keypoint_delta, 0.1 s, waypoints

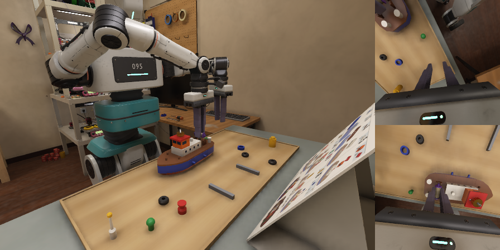R 42 245 695, 0 100 0, -65 0 -76, 14. L 154 239 890, 0 100 0, -44 0 90, 35. Base. Camera 1161, -1 29 96, 100 3 0

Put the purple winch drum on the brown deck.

R499502499491500489509500510 L499500500 B500500500
